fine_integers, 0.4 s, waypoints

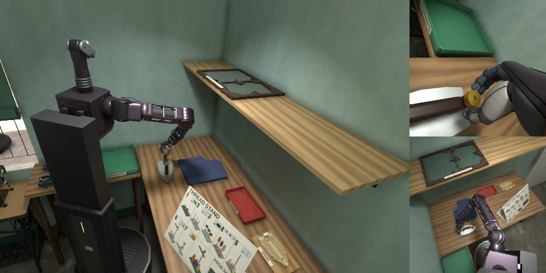R 394 -243 138, -1 0 -100, 31 95 -1, 31, tips 12 17 105, 20 61 106, 6 61 105, -8 34 55, -18 33 50. Base. Camera -794 -709 1048, 84 15 -51, 22 -97 8
39439,-24288,13757,-4894,-30964,95,3109,1247,1740,10481,1980,6094,10573,563,6126,10515,-806,3360,5513,-1812,3311,4972,0,0,0

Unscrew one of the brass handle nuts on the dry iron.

39521,-24021,13854,-17597,-26052,-71,3113,1269,1689,10483,1982,6088,10575,565,6119,10518,-864,3344,5496,-1758,3242,4998,1,5,2
